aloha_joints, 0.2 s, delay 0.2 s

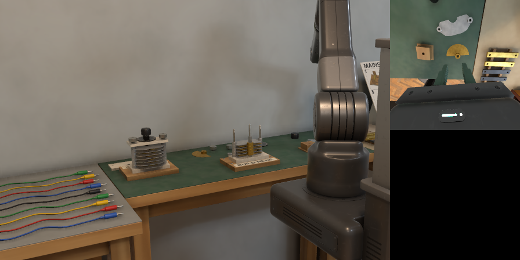R joints 33 46 76 0 58 -39, 491 -354 105, -1 0 -100, 12 -99 0, 34. Torso joints 513. Base. Camera -826 749 494, 89 -38 -25, -40 -92 -3
[0.570, 0.811, 1.328, 0.000, 1.008, -0.686, 0.31, 0.513, 0.000, 0.000, 0.000]

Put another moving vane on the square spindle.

[0.583, 0.890, 1.332, 0.002, 0.921, -0.692, 0.31, 0.513, 0.000, 0.000, 0.000]
